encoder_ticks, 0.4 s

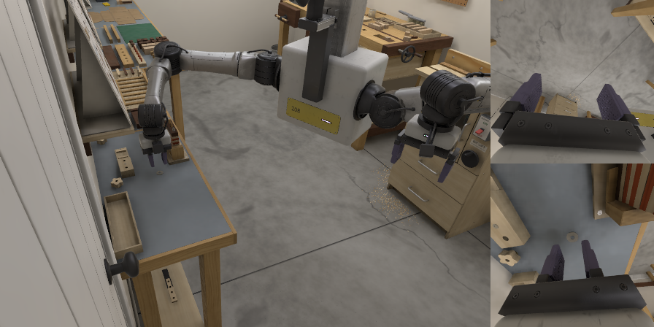R joints 96 61 -107 106 -91 78 -19, 495 -344 57, 0 0 -100, -90 43 0, 32. L joints 10 114 12 123 122 -94 35, 322 410 316, 0 0 -100, 0 -100 0, 94. Torso joints 358. Base. Camera 1080 531 784, -62 -52 -59, -65 76 2
3139,2741,832,3259,1016,2936,1828,32,2164,3346,2182,3451,3439,974,2446,94,358,0,0,2048

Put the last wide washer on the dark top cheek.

3099,2733,823,3247,988,2899,1830,32,2164,3346,2182,3451,3439,973,2446,94,358,0,0,2048
